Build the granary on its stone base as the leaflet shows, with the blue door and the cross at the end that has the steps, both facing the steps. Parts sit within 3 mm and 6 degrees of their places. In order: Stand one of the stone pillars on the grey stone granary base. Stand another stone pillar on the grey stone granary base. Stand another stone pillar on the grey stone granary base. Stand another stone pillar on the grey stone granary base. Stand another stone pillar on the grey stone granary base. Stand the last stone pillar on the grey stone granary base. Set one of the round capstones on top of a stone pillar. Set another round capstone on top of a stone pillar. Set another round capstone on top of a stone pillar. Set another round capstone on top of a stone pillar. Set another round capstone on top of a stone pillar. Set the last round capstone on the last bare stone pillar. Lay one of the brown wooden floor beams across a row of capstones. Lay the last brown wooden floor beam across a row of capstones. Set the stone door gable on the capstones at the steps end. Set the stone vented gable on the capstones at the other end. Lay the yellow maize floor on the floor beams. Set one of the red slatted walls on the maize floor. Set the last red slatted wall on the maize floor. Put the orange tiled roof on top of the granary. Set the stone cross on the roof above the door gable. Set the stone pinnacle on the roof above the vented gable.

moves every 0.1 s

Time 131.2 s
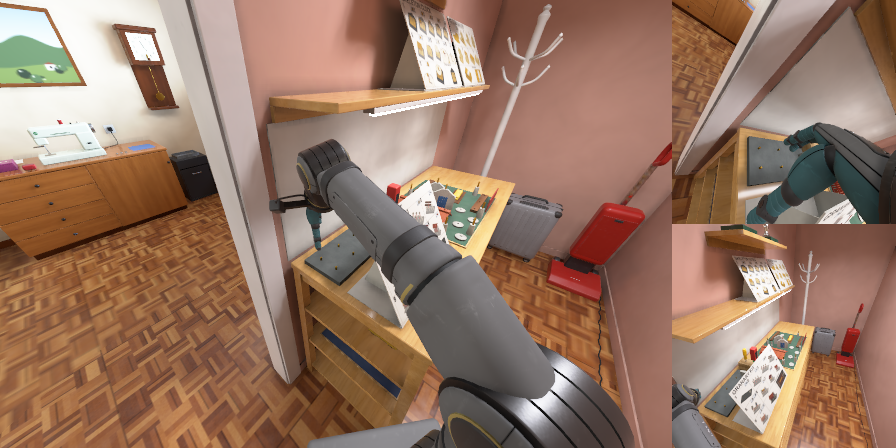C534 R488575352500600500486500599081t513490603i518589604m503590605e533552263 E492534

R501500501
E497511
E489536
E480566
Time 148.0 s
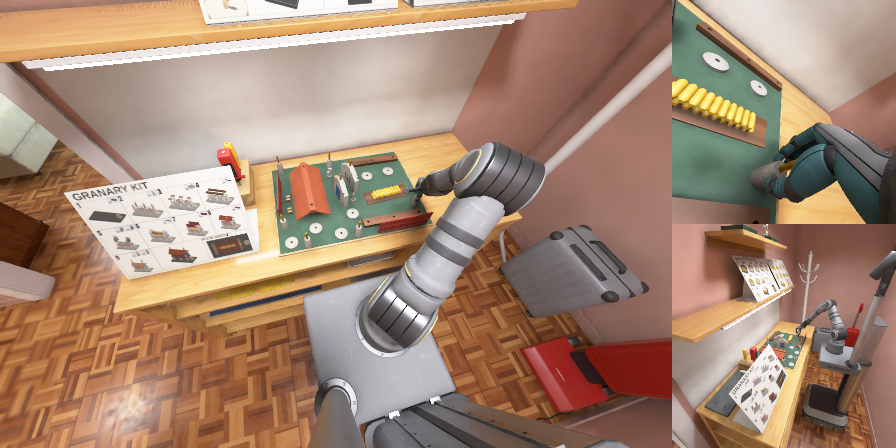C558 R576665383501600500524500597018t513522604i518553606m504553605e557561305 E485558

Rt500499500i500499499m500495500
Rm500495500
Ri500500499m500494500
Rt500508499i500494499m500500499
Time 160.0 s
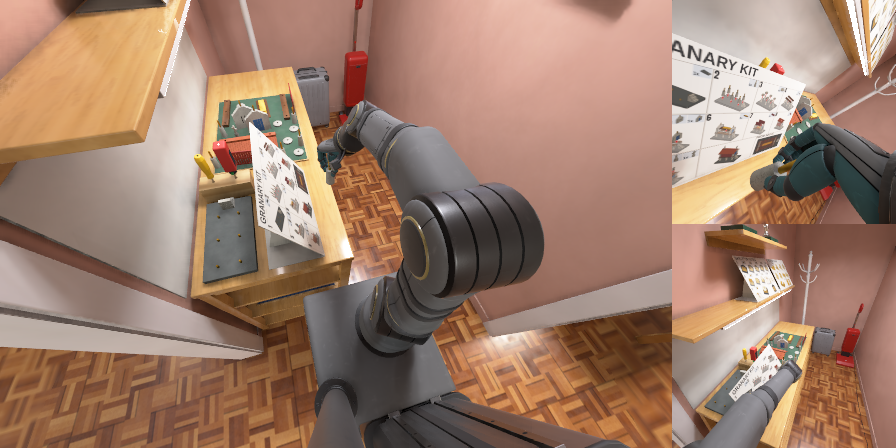C558 R494612363501600500432500574015t513522605i518550606m504550605e527543272 E485558

R440461492500496500500
R440460492500496500500t500510497i500492497
R439460492500496501500t500510498
R439461491500496501500
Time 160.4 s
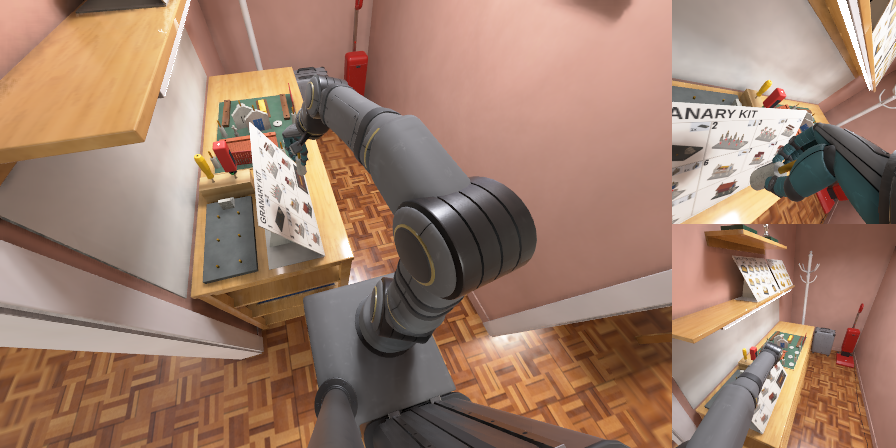C558 R475599360501600500429501571015t512523605i518550605m504550605e526543272 E485558

R438463490500496501500t501509498i499493498
R437469487500495501500
R436477483500495501500
R436492478500495501500
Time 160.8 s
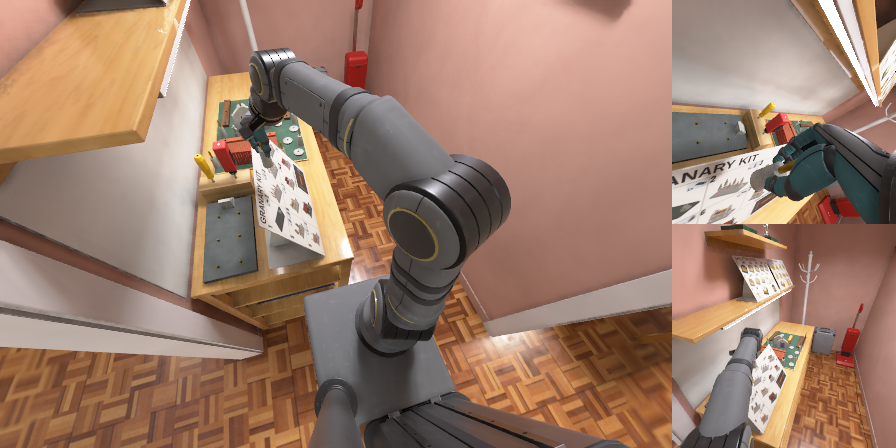C558 R453588355501600500425501566015t512523605i518550606m504550605e525544279 E485558

R438507473500495501500
R444524469500495500500
R450536467500495501500
R456544465500495501500t502511497i499491497
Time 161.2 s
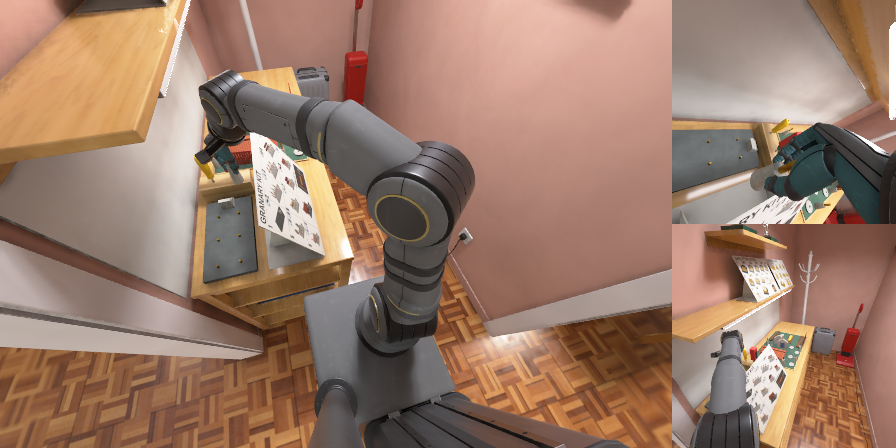C558 R435596346501600500422501562015t512523605i518550606m504550606e521545286 E485558

R460548465500495501500t502512497
R462550464500495500500i499490496
R463551465500495500500
R463552465500495500500
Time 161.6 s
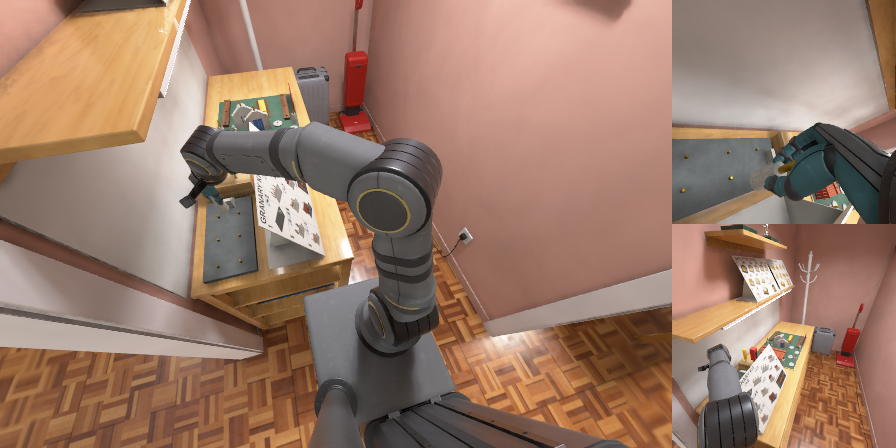C558 R422612334501600500419501558015t513523605i518550605m504550605e516548290 E485558

R463552465500495501500
R464552465500495501500
R465553466500495501500
R468556469
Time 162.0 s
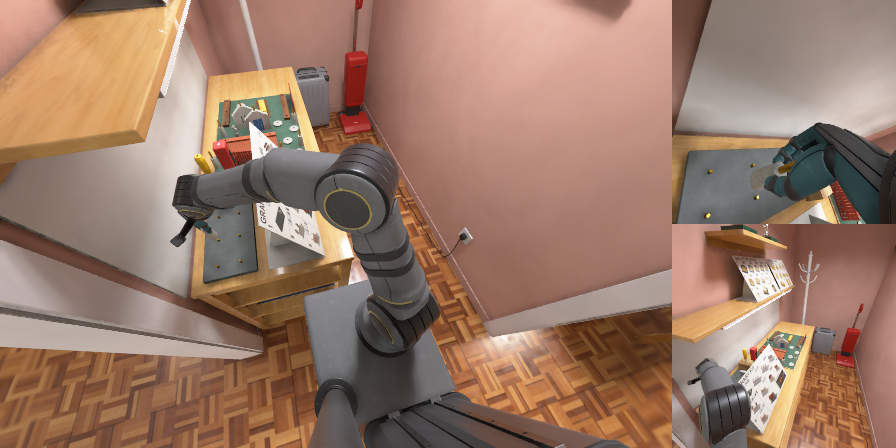C558 R411629323501600500416501554015t513523605i518550605m504550605e506552294 E485558

R471559473500496500500e462523505
R477558478e464523503
R484555484500497501500e468522501
R491548491
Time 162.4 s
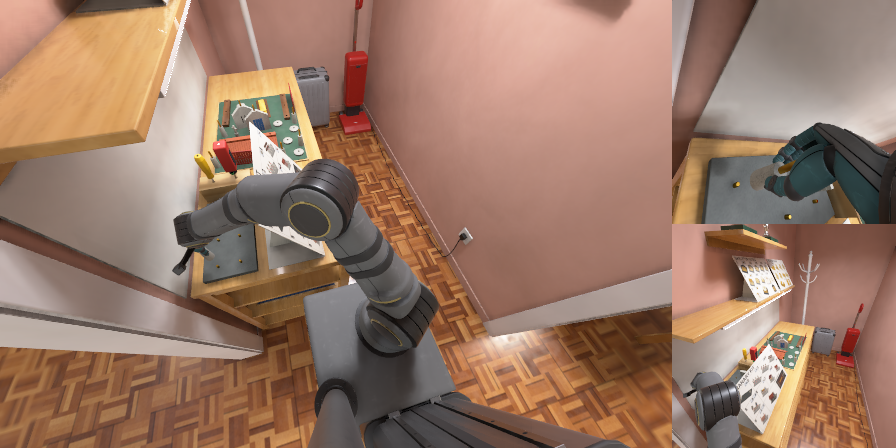C558 R404645317501600500414501551015t513523605i518550605m504550605e495559295 E485558

R496539495500498501500
R499527498
R500517500t502510497i499491497
R501509501t502509498i499492498m499499499
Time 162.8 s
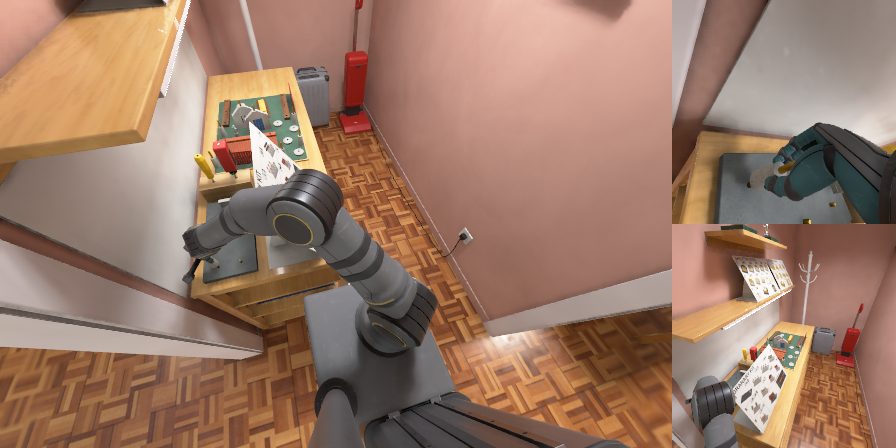C558 R402656315500600500413501550015t513523605i518550605m504550605e490563294 E485558

R501505501
hold
Rt501509498i500492497m500499500
R501500501
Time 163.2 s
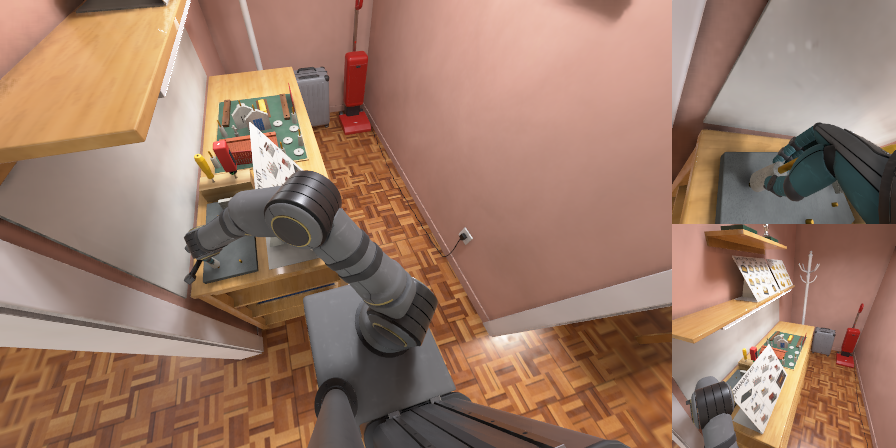C558 R402657315500600500413500550015t513523605i518550606m503550605e489563294 E485558

hold
hold
R501499501500500501500
R503499502498500503500
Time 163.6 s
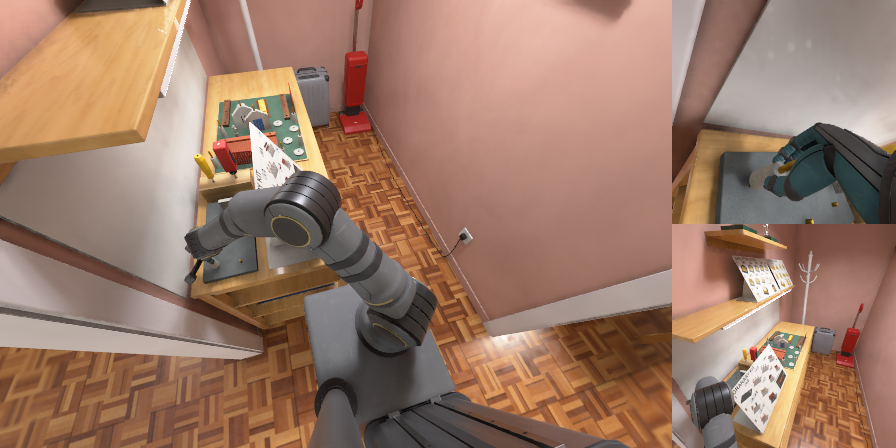C558 R402657315500600500413500550015t513523605i518550606m503550605e489563294 E485558

R504499502498500504500
R503500502498500504500
R502502501
R501503501
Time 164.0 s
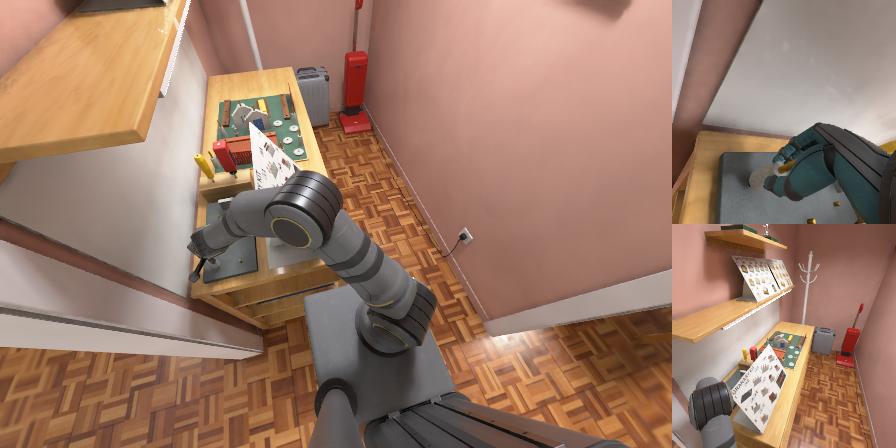C558 R403658316496600498413498550015t513523605i518550606m503550605e489563293 E485558

R501504500
R501504501
R501504501
R501504500
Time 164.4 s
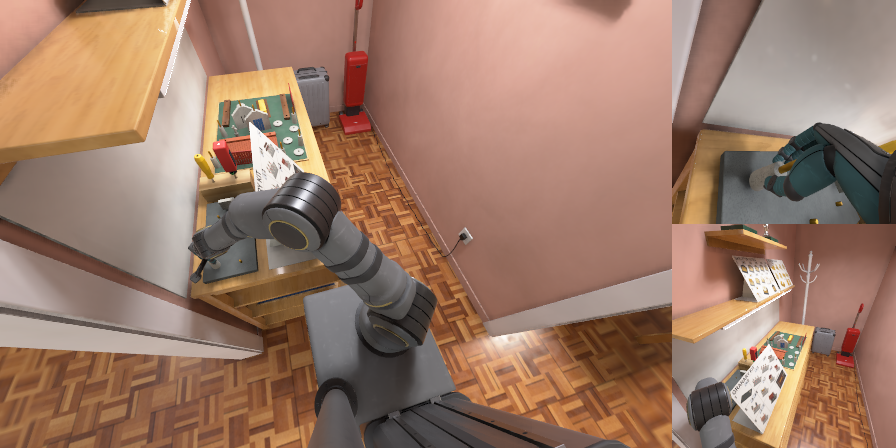C558 R403659316496600498413498550015t513523605i518550606m503550605e488563293 E485558

R501506500t500509498
R500506500
R501505501
R501505501
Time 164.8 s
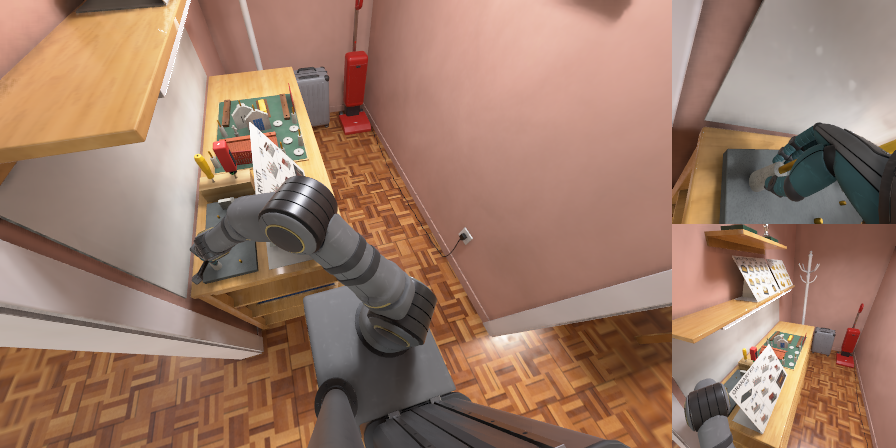C558 R403661316496600498413498550015t513523605i518550606m503550606e487564292 E485558

R501505501
R501505501
R501504501
R501504501t501510498i499492497
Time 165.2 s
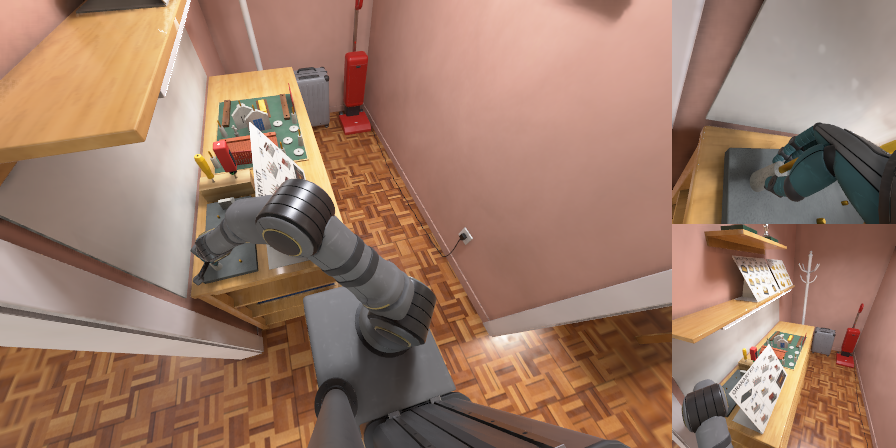C558 R403662316496600498413497550015t513523605i518550606m503550605e486564291 E485558

R501499501t501511497i499491497m501498499
R501499502t501512497i499490497
hold
hold
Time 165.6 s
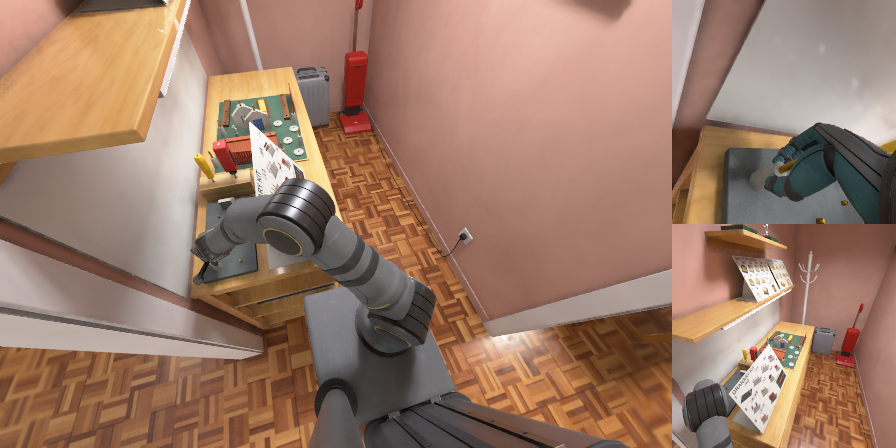C558 R403662316496600498413498550015t513523605i518550606m504550605e486564291 E485558

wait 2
Rt501511497
Rt500505499i500495499m500499500
Rt500499500i500501500m500501500
hold
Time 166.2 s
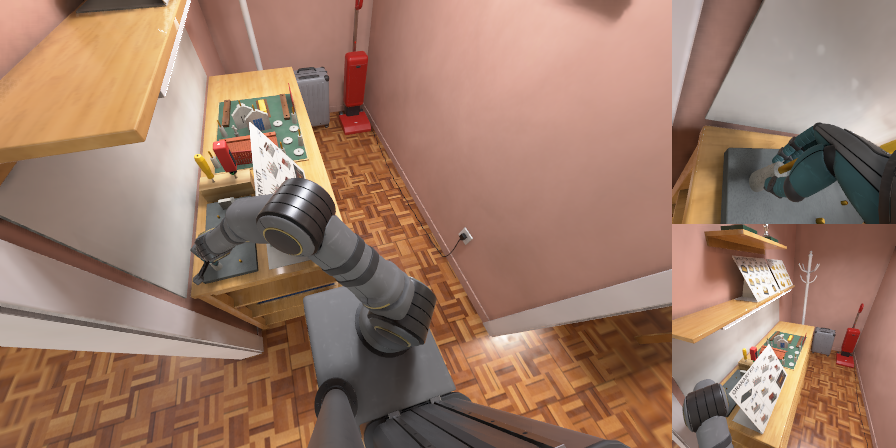C558 R403662316496600498413498550017t513521605i518551606m504550606e486564291 E485558

Rt500499500i500502500m500502500
Rt500498500i500502500m500503500
Rt500497500i500503500m500504500
Rt500491500i500512499m500510500
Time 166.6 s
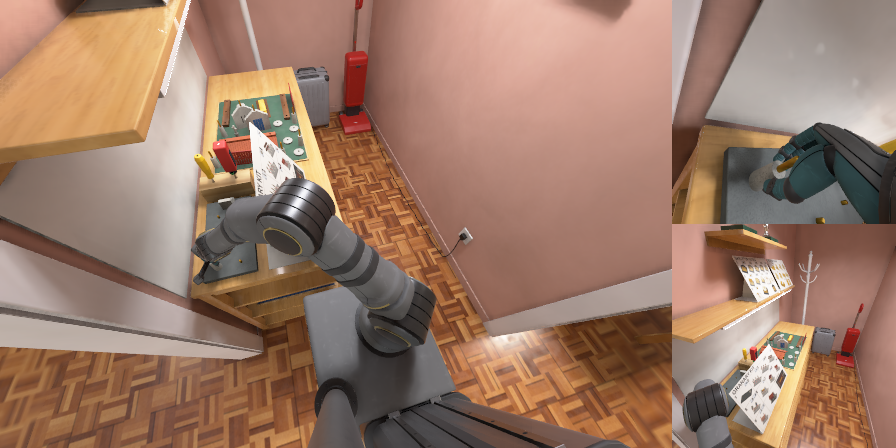C558 R403662316496600498413498550021t513519605i518553606m504553605e486564291 E485558

Rt500493500m500510500
Rt500496500
Rt500501500i500503500
hold
hold
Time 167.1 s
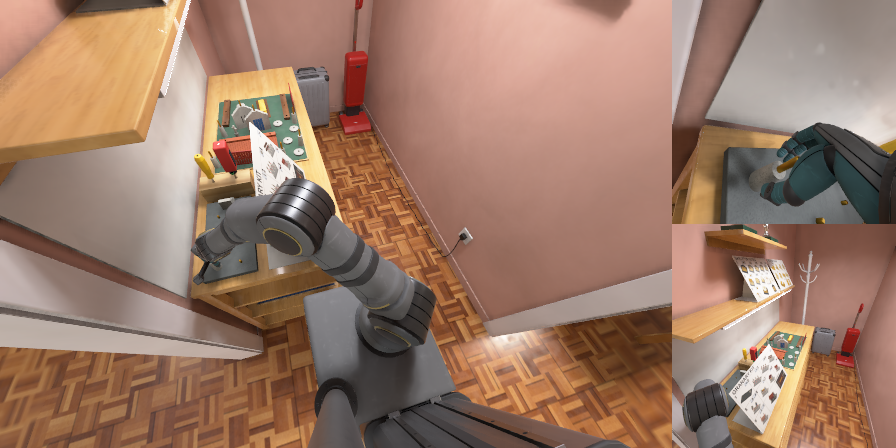C558 R403662316496600498413498550036t513515605i518564605m504563605e486564291 E485558

R501493501
R501482501
R501467501
R501454501
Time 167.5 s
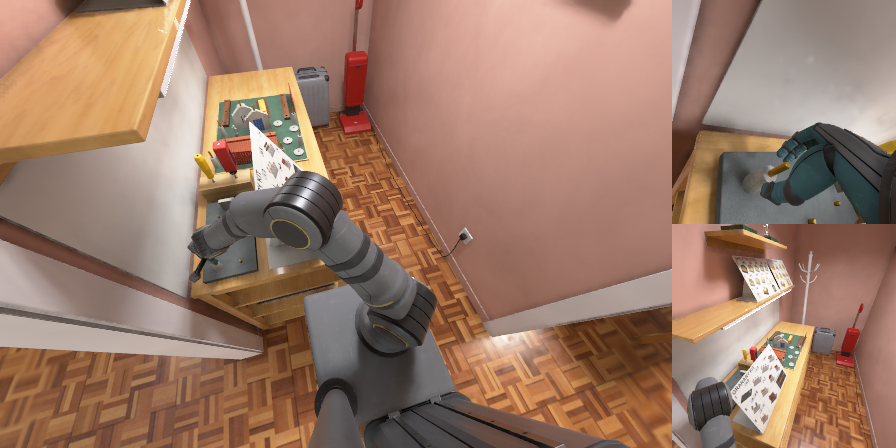C558 R403658316496600498413498550036t513515605i518563605m504563605e489563293 E485558

R505444503
R511438507500501499500
R519436513
R527438518500502499500
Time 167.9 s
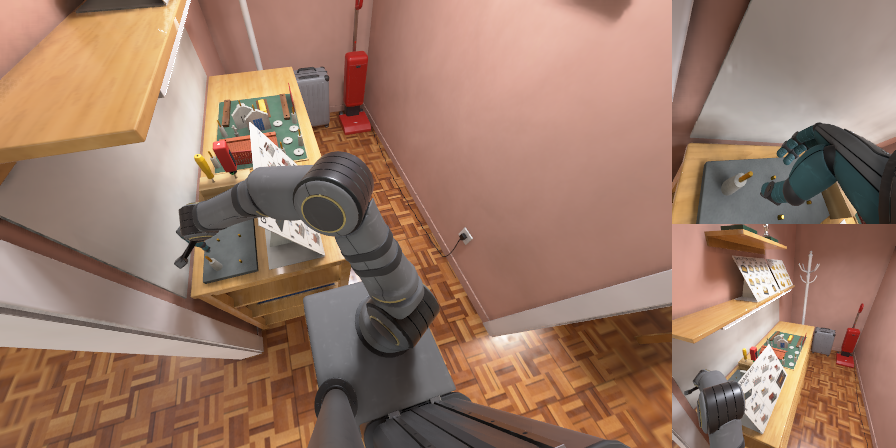C558 R406637319496600498414498551035t513515605i518563605m504563605e499556295 E485558

R533441522
R537445525500502500500
R539447527500502499500
R540448528500502499500
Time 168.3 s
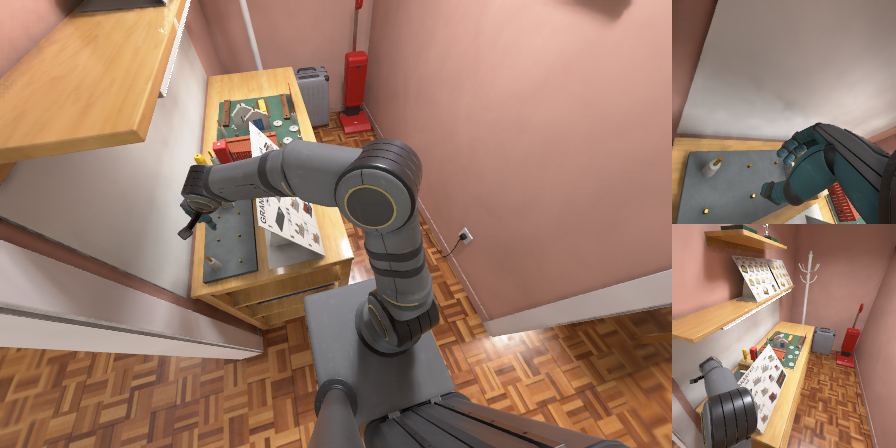C558 R416621325496600498415498553035t513515605i518563605m504563605e512549293 E485558

R542450529500502499500
R543452530500502499500
R545455531500503499500
R547459533
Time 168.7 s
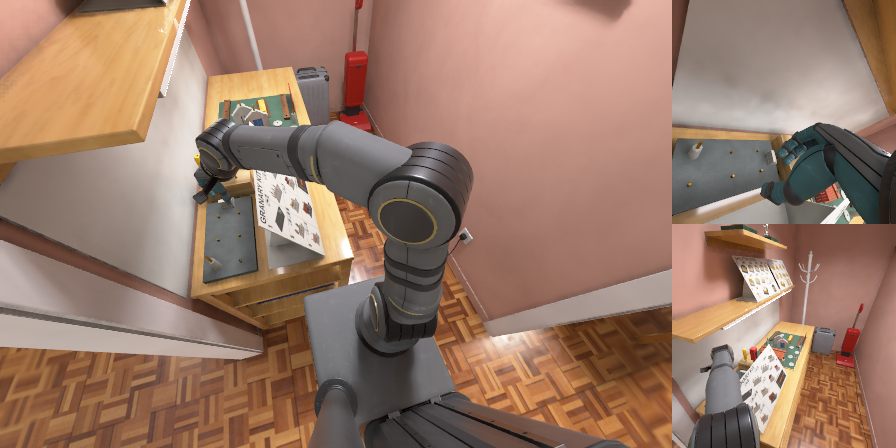C558 R431604336497600499416498555035t513515605i518563605m504563605e521545286 E485558

R550464535500503500500
R553469537
R555475538500502500500
R557481539500502499500
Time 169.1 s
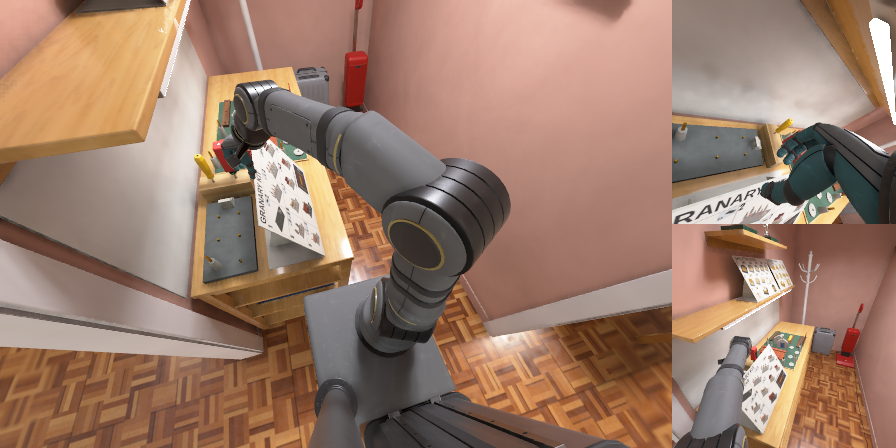C558 R445595346497600499418498557035t513515605i518563605m504563605e524544278 E485558

R557487540500502499500
R557491540500502499500
R553493537
R548494533
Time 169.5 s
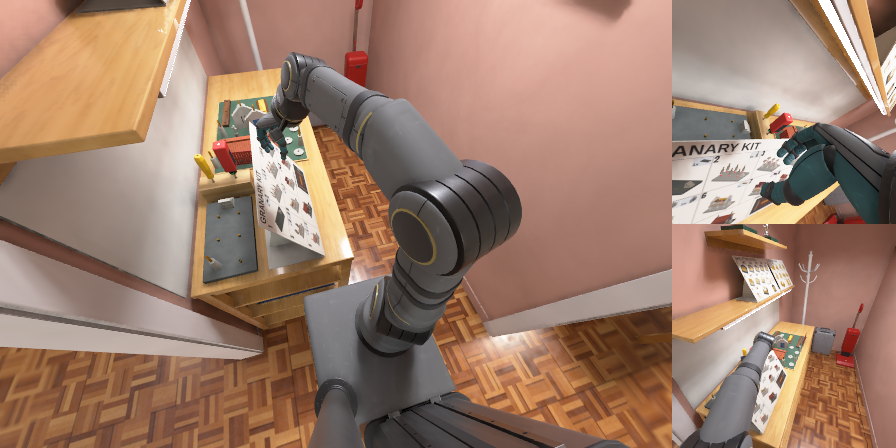C558 R462592358498600499419499558035t513515605i518563605m504563605e526543278 E485558

R535496524500501499500
R521498514
hold
hold
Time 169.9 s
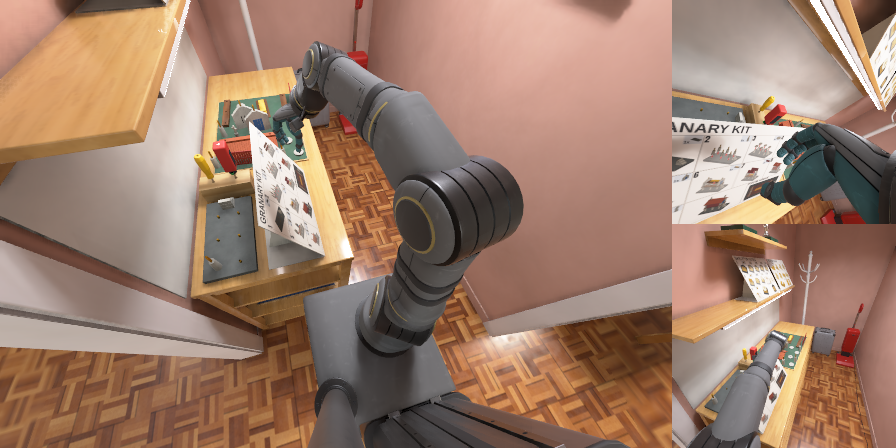C558 R471591364498600499419499559035t513515605i518563605m504563605e527544280 E485558

hold
hold
B500499501
B501495506
B502487514
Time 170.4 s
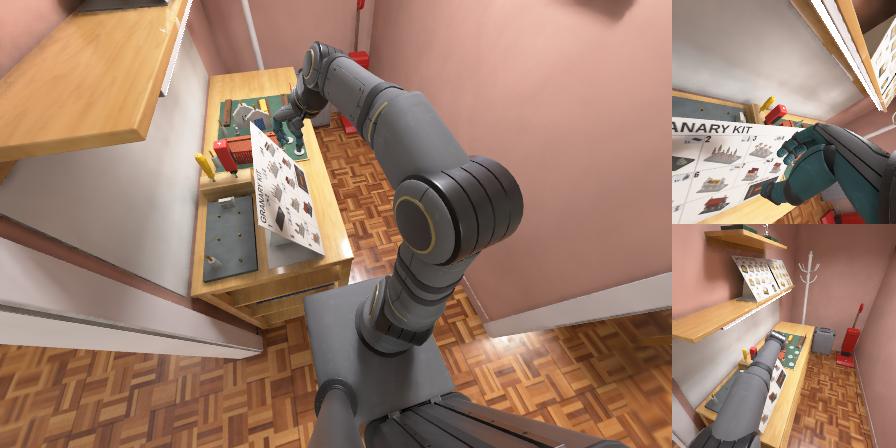C558 R471591364499600499419499559035t513515605i518563605m504563605e527544280 E485558

B503477525
B505467535
B507458544
B508451552
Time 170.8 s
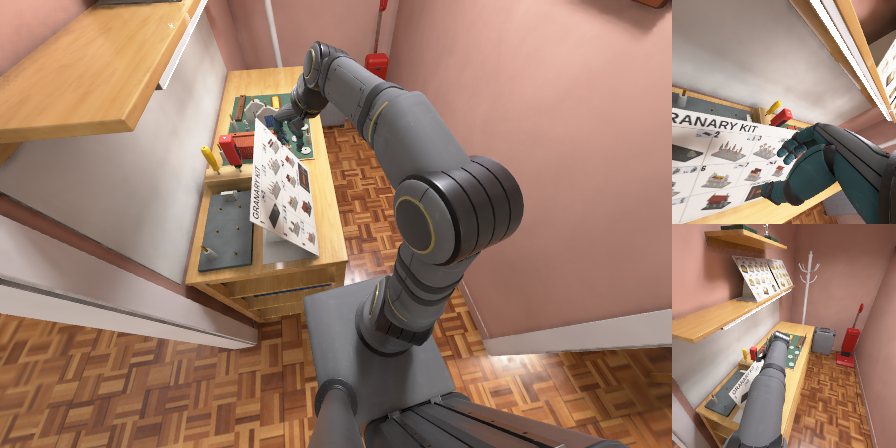C558 R472591364499600499419499559035t513515605i518563605m504563605e526544279 E485558

B509445560
B511439566
B512434570
B513431574
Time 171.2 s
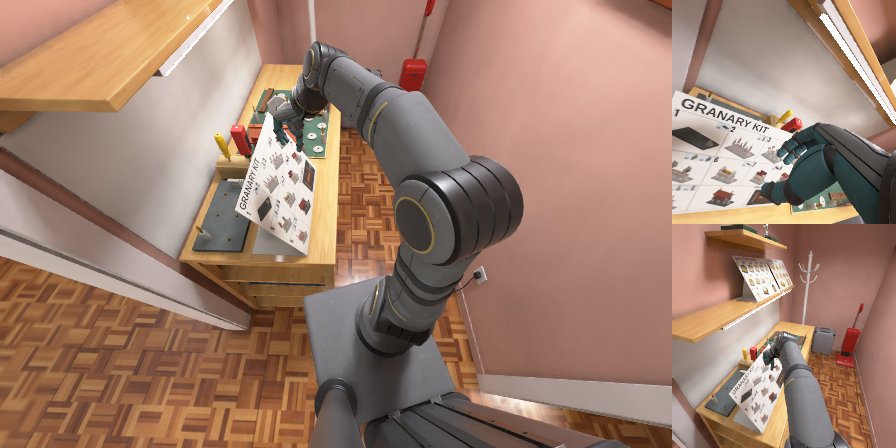C558 R471591364499600499419499559035t513515605i518563605m504563605e524544279 E485558

B514430576
B514429577
B513430576
B513432574
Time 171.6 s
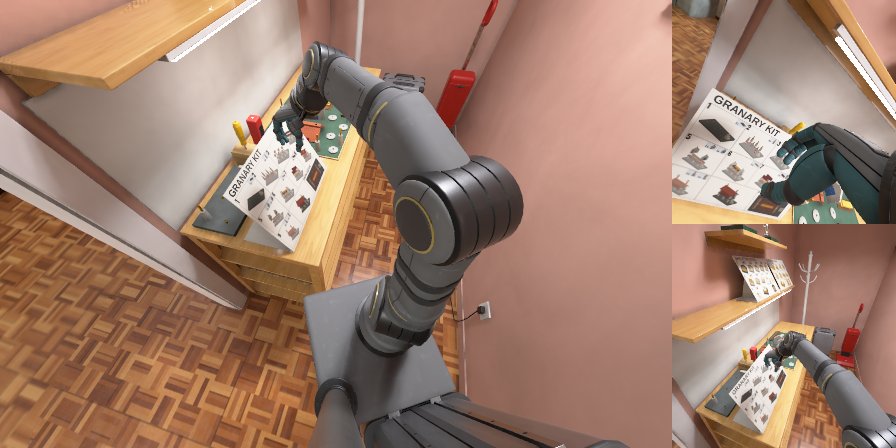C558 R471591364498600499419499559035t513515605i518563605m504563605e524544279 E485558

B512435570
B511440565
B509446558
R499500501 B508452551
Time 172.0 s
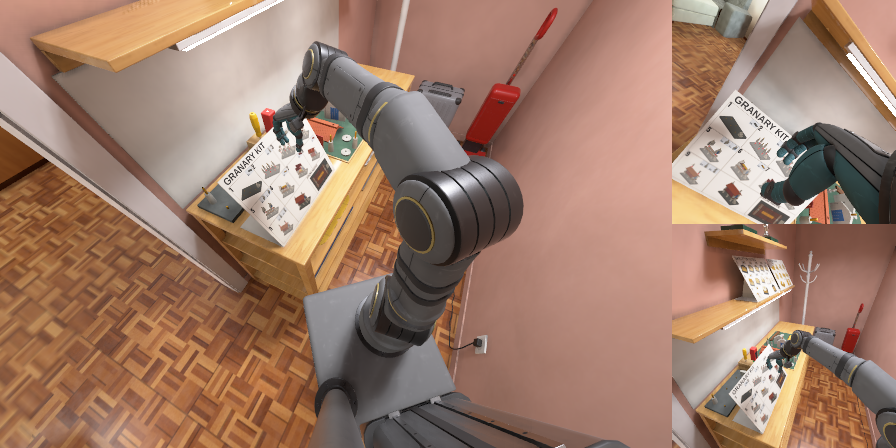C558 R471591364498600499419499559035t513515605i518563605m504563605e525544279 E485558

B507460543
B505469534
B503478524
B501487513
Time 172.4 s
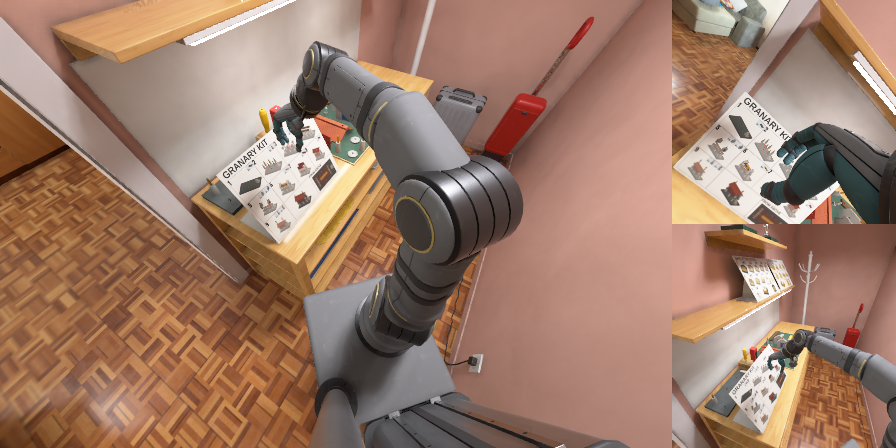C559 R471591364498600499419499559035t513515605i518563605m504563605e526544280 E485558

B501494505
B503495505
B507489510
B511481517
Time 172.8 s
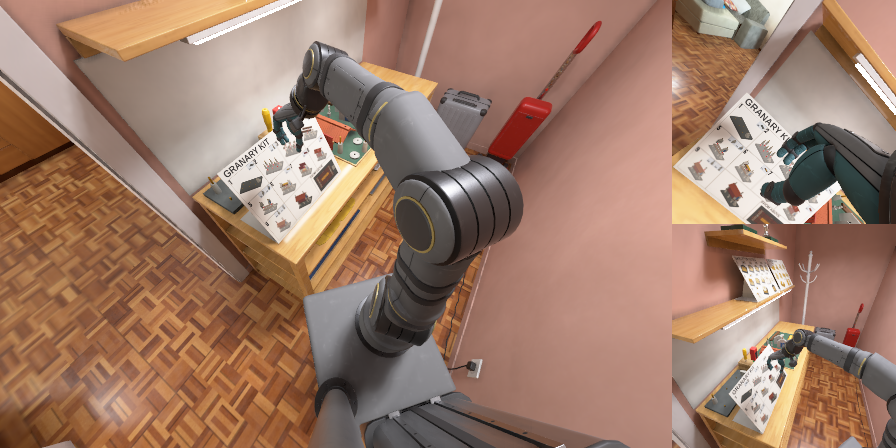C558 R471591364499600499419499559035t513515605i518563605m504563605e527544280 E485558

B515473523
B519466529
B522461535
B526456540
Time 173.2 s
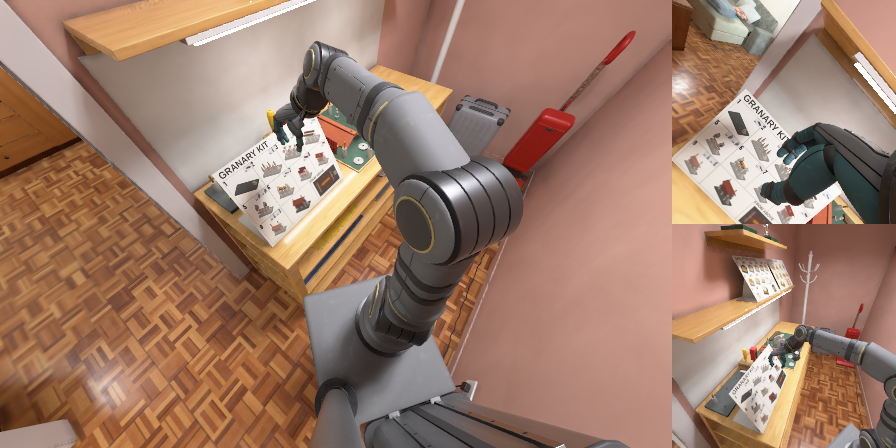C558 R471591364498600499419499559035t513515605i518563605m504563605e526544278 E485558

B529451544
B532446548
B534442552
B535440555
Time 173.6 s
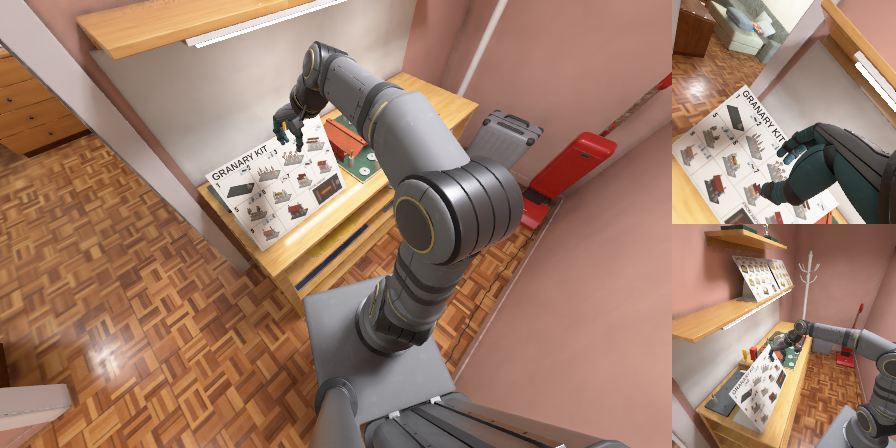C558 R471591364499600499419499559035t513515605i518563605m504563605e525544278 E485558

B537438556
B538436557
B538436558
B538436558
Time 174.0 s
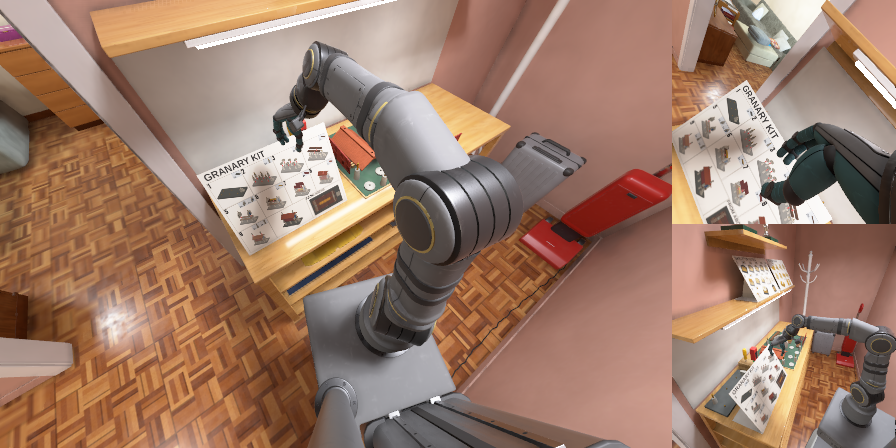C558 R471591364498600499419499559035t513515605i518563605m504563605e527544280 E485558

B537437556
B536439554
B535442552
B533445550
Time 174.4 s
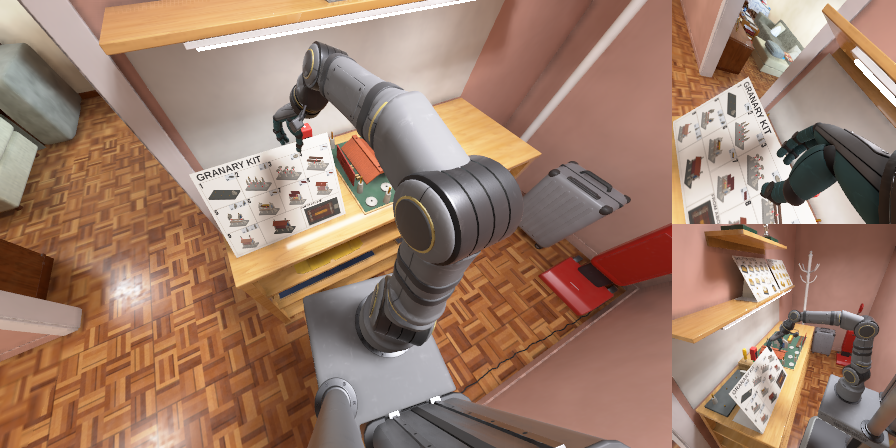C558 R471591364498600499419499559035t513515605i518563605m504563605e527544280 E485558

B530449546
B527454541
B523459537
B520465532
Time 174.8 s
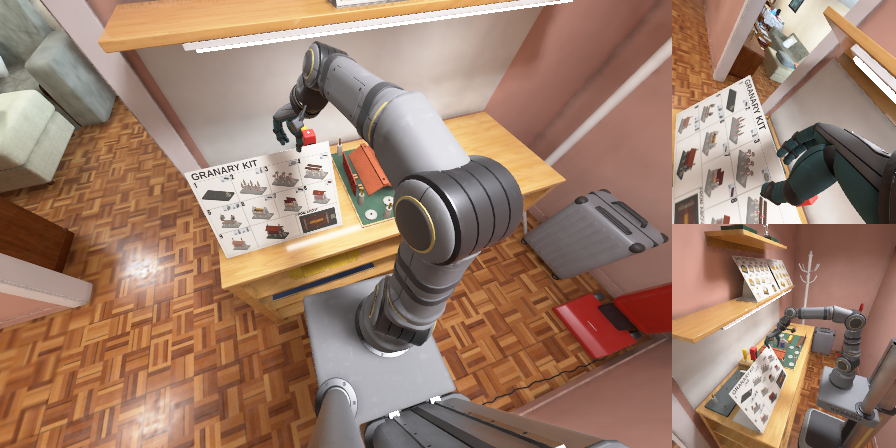C559 R471591364498600499419499559035t513515605i518563605m504563605e527544280 E485558

B516471526
B512478519
B508485513
B504492507
